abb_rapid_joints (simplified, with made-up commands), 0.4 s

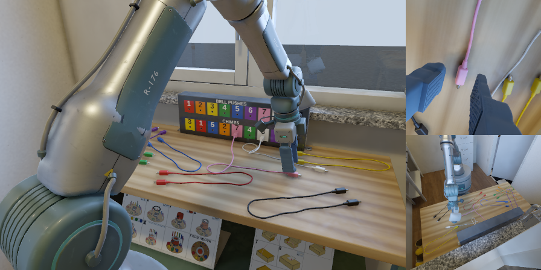R joints 0 35 99 -7 31 79, 657 -19 50, 26 -6 -96, 93 29 23, 34. Torso joints 67. Base. Camera -60 -317 460, 68 61 -40, 66 -75 -3
MoveAbsJ [0.3,34.8,99.5,-7.1,30.8,78.9], v10, fine, tool0;
g_MoveTo 34.1;
Set_torso [67.5];
Set_base [0.0,0.0,0.0];

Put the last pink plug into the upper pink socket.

MoveAbsJ [0.3,35.2,99.6,-7.5,30.3,79.7], v20, fine, tool0;
Set_base [0.0,0.2,0.0];
